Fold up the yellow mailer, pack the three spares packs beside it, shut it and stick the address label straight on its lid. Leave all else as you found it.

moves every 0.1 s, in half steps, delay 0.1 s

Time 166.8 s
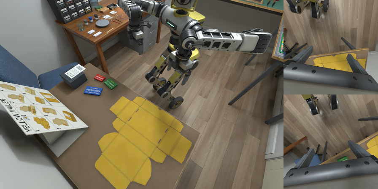C556 R492633427500600500551500414110e472589496 L548631366500600500552500414110e620581369

hold
R500494500 L500494500
R500480500e500482500 L500480500e500482500
R500464500e500464500 L500464500e500464500
R500452500e500454500 L500452500e500454500
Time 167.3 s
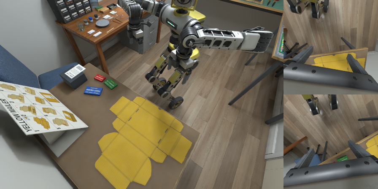C556 R492630427500600500551500414110e472587496 L548628366500600500552500414110e620579369

R500450500e502454500 L500450500e500454502
R500456500e502458500 L500456500e500458502
R500468500e500464500 L500468500e500464500
R500482500e496474499 L500482500e501474496
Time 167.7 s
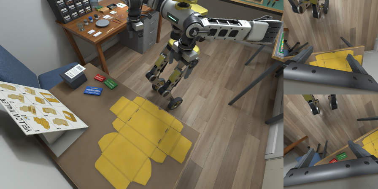C556 R492620427500600500552500414110e472578496 L548618366500600500552500414110e620570369

hold
hold
hold
hold
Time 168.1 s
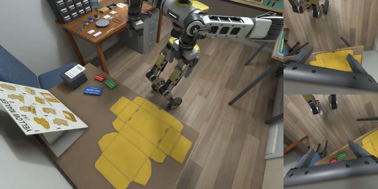C556 R492618427500600500551500414110e472574496 L548617366500600500552500414110e620566368

hold
B500500503
B500500511
B500500521
B500500532
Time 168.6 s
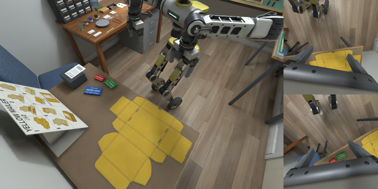C556 R492618426500600500553500415110e472574494 L550616366500600500553500415110e622566369

R500500498 L502500498 B500500541
B500500550
R502500498 B500500557
L502500500 B501500564
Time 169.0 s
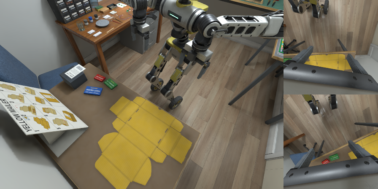C556 R502618415500600500564500423110e472574477 L567616363500600500564500423110e640567378

B501500570
B500500575
B500500578
B500500579
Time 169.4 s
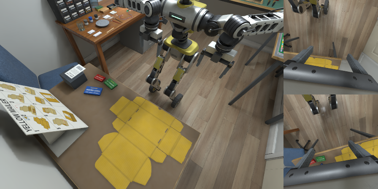C556 R516618402500600500577500436110e474574460 L589616363500600500577500437110e656567390

L500500500 B500500580
B500500579
B501500577
R500500500 B501500574
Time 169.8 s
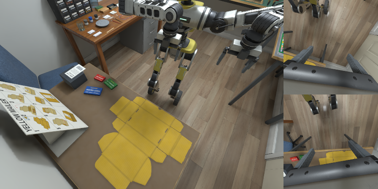C556 R537618390500600500590500457110e483574436 L618616371500600500590500457110e677567412

B500500570
B500500564
B500500556
B500500548
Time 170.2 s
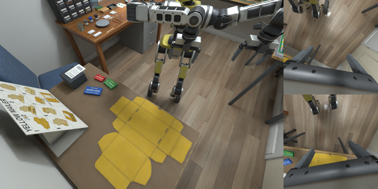C556 R558618384500600500597500477110e495574418 L641616382500600500597500477110e689567436

L498500500 B500500540
L498500500 B500500531
R498500500 B500500521
B500500510
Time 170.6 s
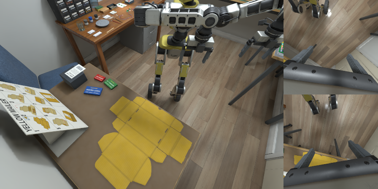C556 R571618383500600500599500489110e504574408 L653616391500600500599500489110e694567450

R498500500 L498500498 B504500502
B515500499
L498500498 B530500499
B543500500
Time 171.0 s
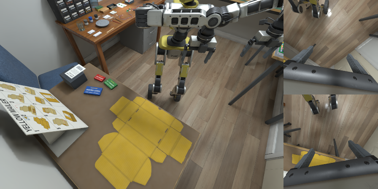C556 R572618381500600499600500491110e505574405 L654616390500600500600500491110e694566449

B552500500
B558500500
B560500500
B558500500
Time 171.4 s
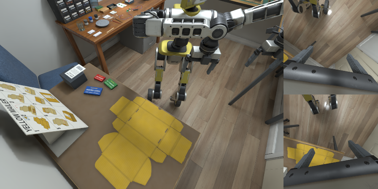C556 R570618359500600500600500491110e503574384 L652616369500600500600500491110e692566428

B551500500
B540500500
B527500500
R499498504 B513500500
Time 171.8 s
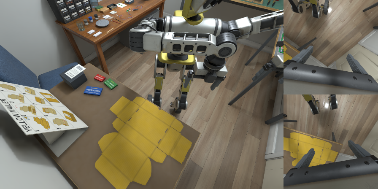C556 R568618336500600500600500491110e500574361 L650617346500600500600500491110e690566406

B503500495
B499500486
B499500473
L498500498 B500500461
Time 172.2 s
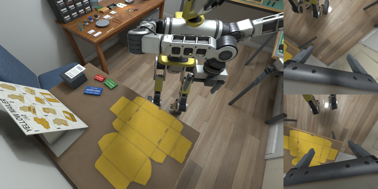C556 R565618334500600500599500489110e499574359 L648616342500600500599500489110e689566400

R498500500 L498500498 B500500450
B500500441
L498500500 B501500433
R498500500 B501500427
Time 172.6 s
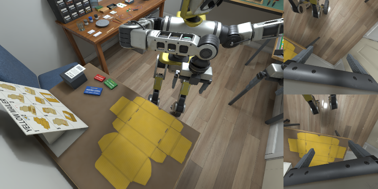C556 R551618336500600500597500475110e489574370 L634616331500600500597500475110e683566384

B500500424
B500500424
B500500426
B500500429
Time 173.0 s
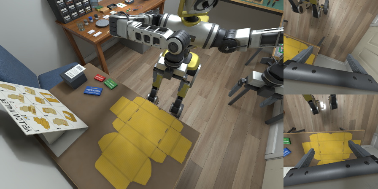C556 R529618342500600500589500454110e476574390 L609616319500600500589500454110e669566359

B500500435
B500500443
B500500452
B500500463
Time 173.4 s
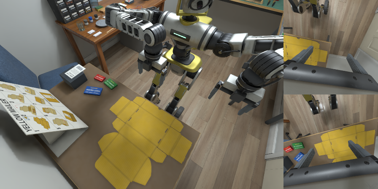C556 R511618352500600500578500437110e469574410 L585616314500600500578500437110e652566341

R502500500 B500500475
R502500498 L502500500 B500500488
L504500499
R502500498
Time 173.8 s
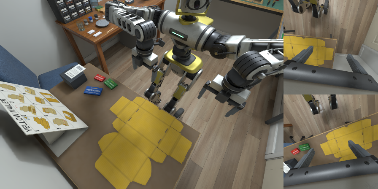C556 R505618357500600500572500431110e468574418 L575616313500600500572500431110e644566335

L500500500
hold
hold
hold
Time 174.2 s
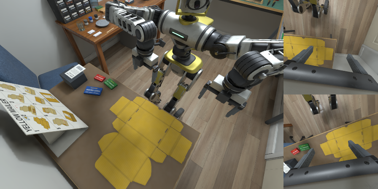C556 R505618357500600500572500431110e468574418 L576616313500600500573500431110e644566335

R514548501473518492477 L479538492505488527496
R529596500446536483460 L460576486507476555492e553626488
R535604501447542479460 L452580486511470555500e549644492
R535584501457540479483 L446562493514470544500
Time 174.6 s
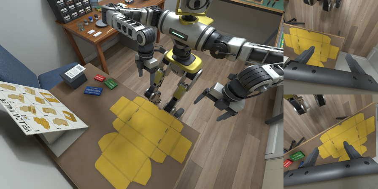C556 R509631357505597475559477423070e461580424 L570627311475597502577522440102e650579334

R529576500465538481500e486528518 L446556493515470538500e500646492
R529572498471540482476e489556506 L451552492516468532496e496606501
R533566497479540481500 L453544492520468524500e498530502
R536564495484540478500 L448534494521468519500e495504495
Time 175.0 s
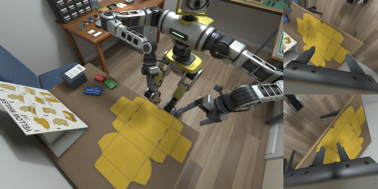C556 R516648357507587451530451418039e456591429 L559638310450586505580548463098e652607333

R536562493486542479477 L447532491523468517496e484532491
R540566494494550480500 L439532490528464514500e458580483
R544574493504558480500 L426532491531462508500e435600479
R546582493512566482484 L416532491534458503496
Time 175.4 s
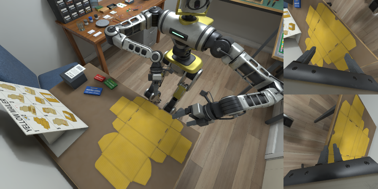C556 R525662356501583444494444418016e459607423 L546646308439579506579561495094e648615330

R542592494518576491500 L402528488539452498500
R535592497524580503500 L390528488543448490496
R522556500518552504500 L384528487544446483500
R508518502506518501500 L386530487543444478494
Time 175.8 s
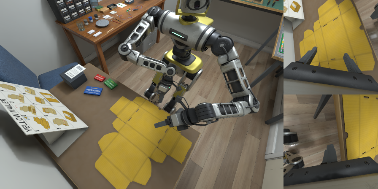C556 R534681355478590461448456427000e478624408 L524652305440580508575552540086e625632324

R498502502500502500500 L398542489542440476500
L416554491540440475500
L453538492524460484500
R500498500 L486514497
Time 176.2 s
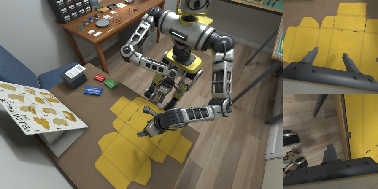C556 R533682355477590463446456428000e481626406 L504661304451587510556522580080e597636323

L503502496502498500500
L502502498502500500500
hold
L502504500
